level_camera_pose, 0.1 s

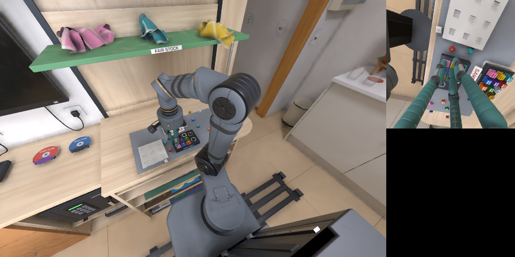R -90 517 382, 0 100 0, -100 0 8, 21. Base. Head -24 48. Camera 582, 0 74 67, 100 0 0
R478629346500600500400500508021 B500500500 E500500

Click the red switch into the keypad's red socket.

R473631344500600500400500498021
